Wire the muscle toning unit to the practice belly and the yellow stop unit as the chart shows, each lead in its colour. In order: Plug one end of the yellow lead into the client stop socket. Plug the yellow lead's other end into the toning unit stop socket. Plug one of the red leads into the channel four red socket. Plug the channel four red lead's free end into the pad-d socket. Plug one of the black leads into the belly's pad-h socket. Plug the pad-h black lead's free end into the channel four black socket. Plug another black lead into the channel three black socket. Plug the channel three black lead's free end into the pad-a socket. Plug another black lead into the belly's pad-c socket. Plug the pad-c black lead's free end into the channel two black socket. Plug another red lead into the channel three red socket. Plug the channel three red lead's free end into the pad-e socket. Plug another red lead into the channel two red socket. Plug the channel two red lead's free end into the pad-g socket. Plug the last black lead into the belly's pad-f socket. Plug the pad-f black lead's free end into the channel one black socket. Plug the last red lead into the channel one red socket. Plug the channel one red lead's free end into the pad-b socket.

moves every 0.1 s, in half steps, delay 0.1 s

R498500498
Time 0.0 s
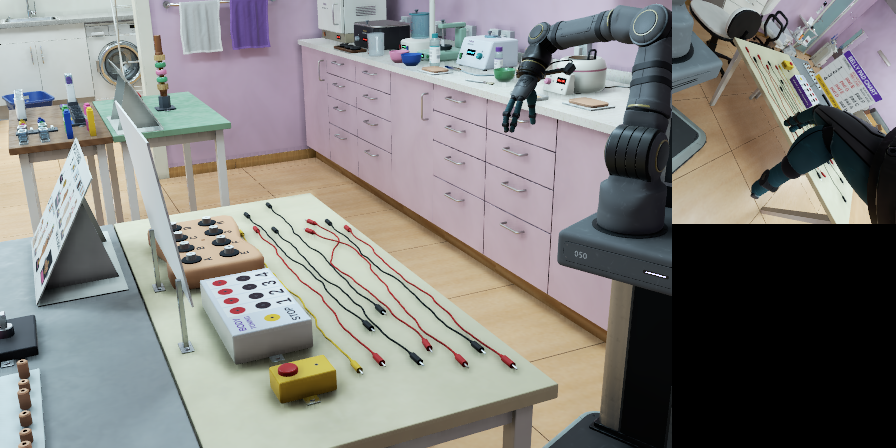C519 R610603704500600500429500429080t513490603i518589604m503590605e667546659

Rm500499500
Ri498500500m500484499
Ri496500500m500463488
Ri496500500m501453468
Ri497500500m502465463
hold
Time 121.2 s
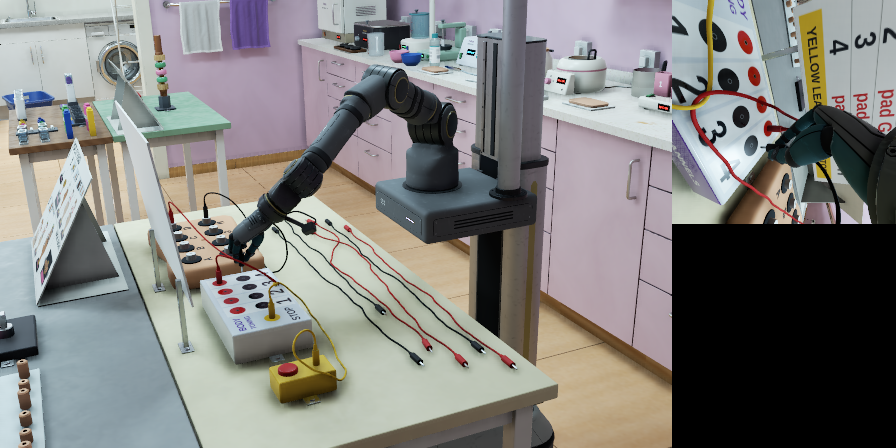C519 R449646614472586543415499447001t514530605i513549606m505537555e527571667

R510518498499500516500
R506518500
R498514504
R492512504t500509497m500500501
R494510504
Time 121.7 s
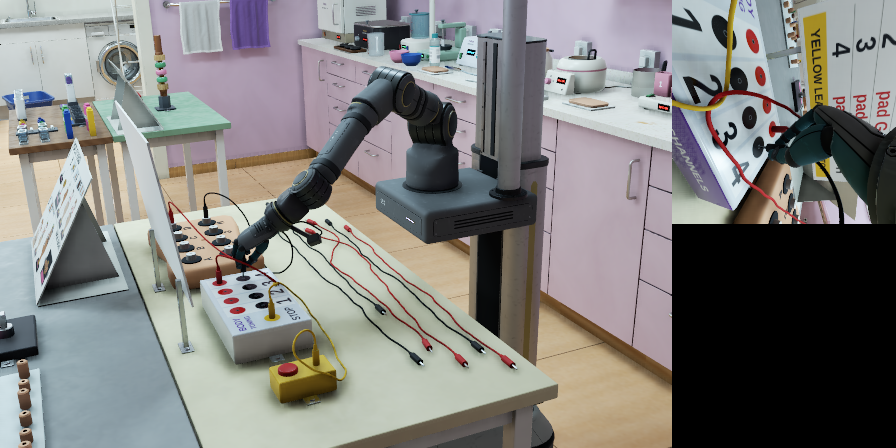C519 R450649614466584542416493447001t514530605i513549606m505537555e529572664

R498508502
hold
Rt501511497i502489497
Rt501512497i502488496m500500499
Rt501513496i502486495m500501498
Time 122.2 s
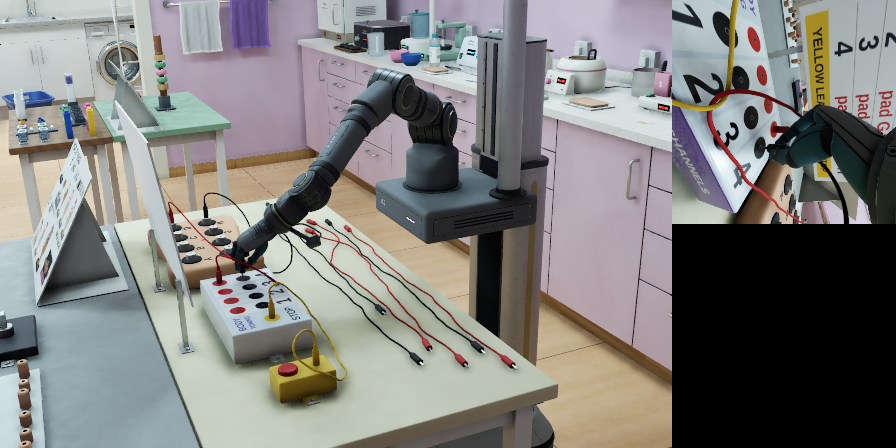C519 R450650614466584542416493447000t513530605i513549607m505537555e529573664

Rt501514495i503485494
Rt501516494i503485494
Ri503484494m500500499
hold
Rt501512497i501487496m500500499
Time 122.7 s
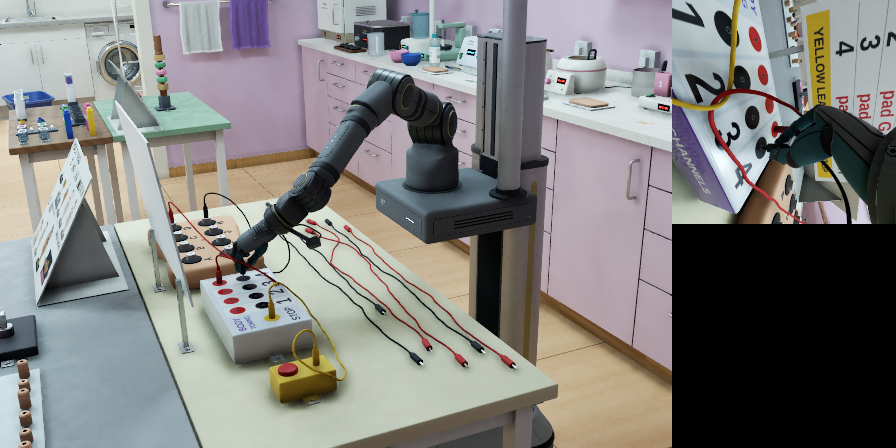C519 R450650614466584542416493447000t512531605i514549606m505538553e529573664

Rt501508498i500490497
Rm500500501
Rm500499502
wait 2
R500504502498500500500t502510497i502489497
R500508502498500502500t502511496i502488496
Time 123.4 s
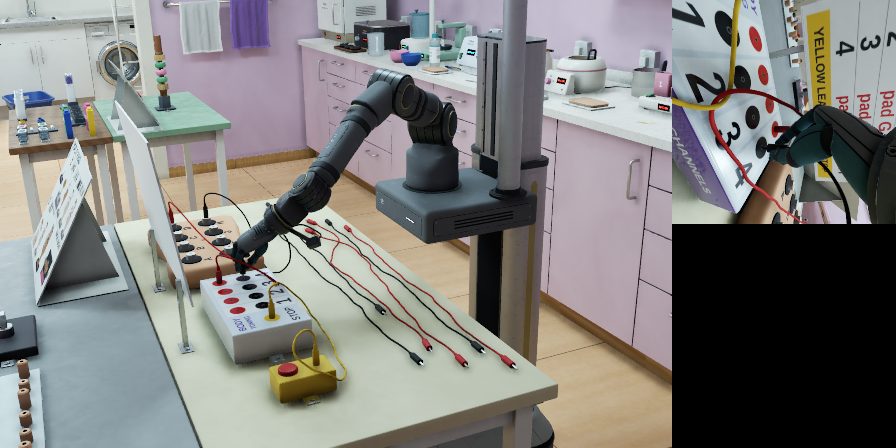C519 R450651614466584542416493447001t512530605i513550606m505537555e529573664

R500510502498500504500
R500512504498500506500t501513496i502486495m500501499
R500514504496500506500t502515496i503485495
R500514504496500506500t503516495i503484494m500501498
R500510502496500504500t503518494i503482493
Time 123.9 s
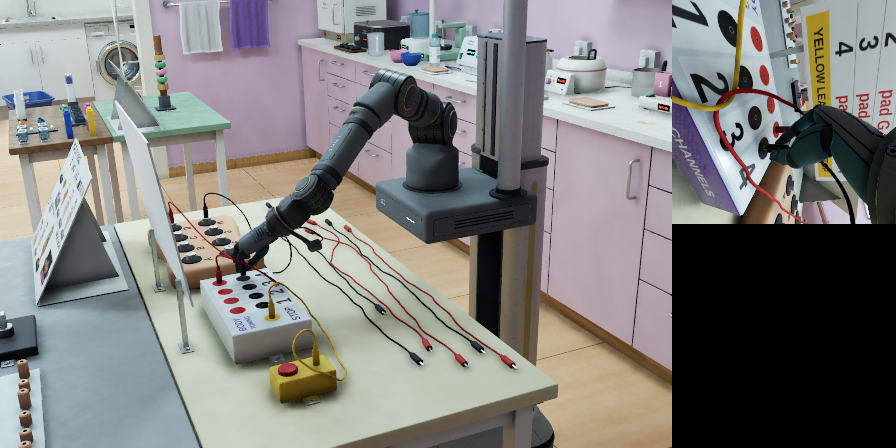C519 R450652614464584540416489447000t511531605i514549607m505538554e531573663

R500508504t504519493i503480492
Ri503479492
hold
hold
hold
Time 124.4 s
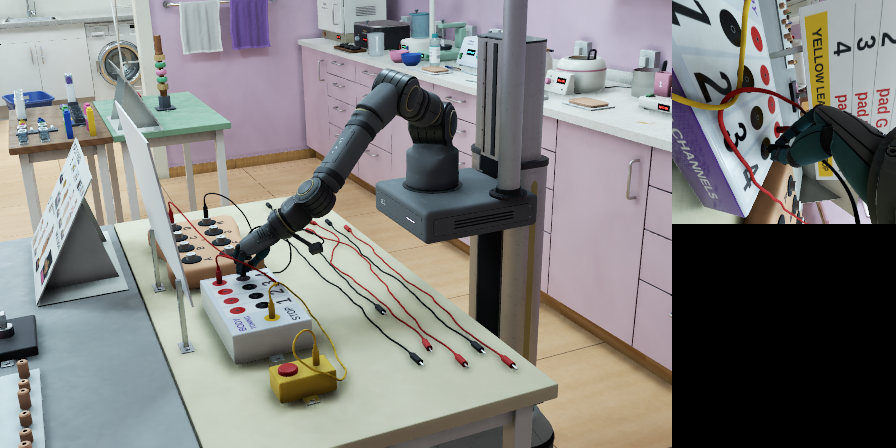C519 R450652614462584539416487447000t510531605i514549607m505538553e532573662

hold
hold
R500504502t502510497i501489497
R500498502t499500500i500499500
R498490502502500490500t500499500i500501500
R494480502505500482500t500498500i500501500
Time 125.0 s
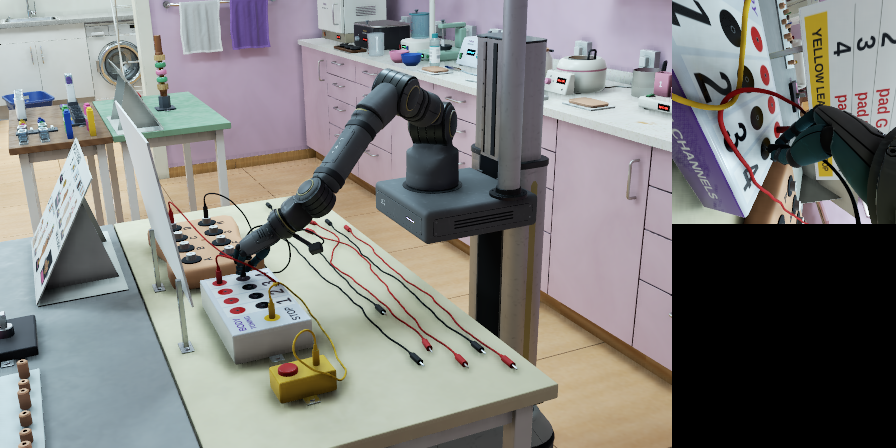C519 R450652614462584539416487447002t510530605i513551607m505538553e531573663

R492468502507500478500t501498499i500501499
R492462502507500480500t500497499i500502499
R496470502t502495500i500504499m500498503
R498484502502500492500t502497500i500502499m500499503
Rt502499500m500499506
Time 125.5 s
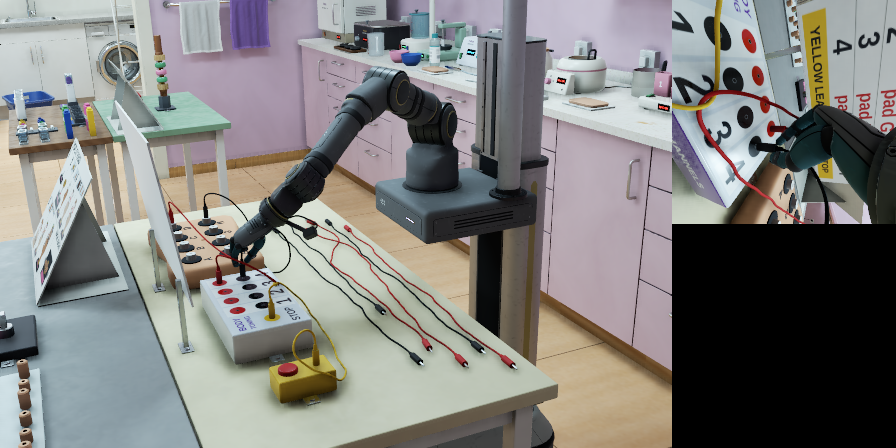C519 R449647614473586543415500447007t511526605i513554606m505537554e526571666

Ri499499500
Rt501501500
Rm500500502
Rm500500502
hold
Rm500500502
R498498502m500500502
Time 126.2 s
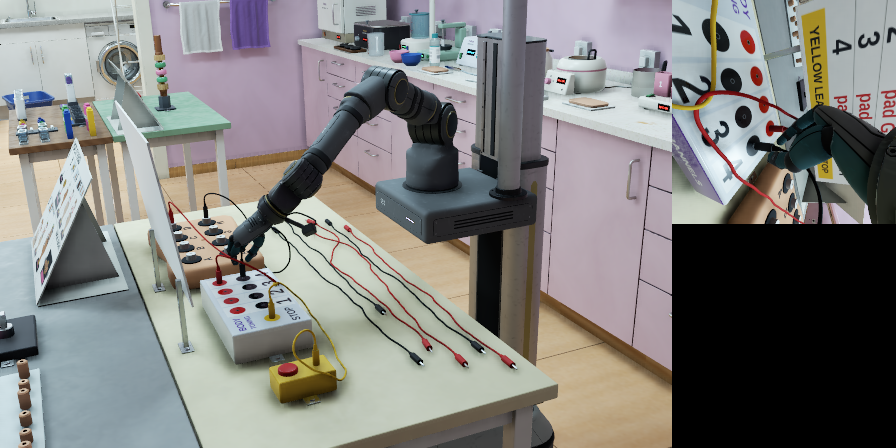C519 R449647614474586543415501447006t513526605i513553606m505536562e526571667

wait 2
Rt500505500i501493500
hold
Rt500505500i501492500
Rt500505500i501493499
Rt500501499i500497499
